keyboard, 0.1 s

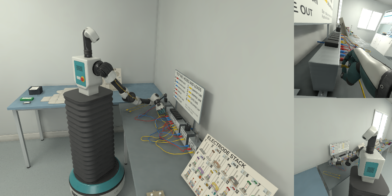R 207 798 1584, 48 81 -33, -6 -35 -94, 0, tips 11 36 106, 19 55 109, 7 46 62, -11 43 56, -22 42 51. Base. Camera 846, 1 37 93, 100 -4 0

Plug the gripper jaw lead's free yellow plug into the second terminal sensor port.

> w1 thumb 0 1 0 index 0 -1 0
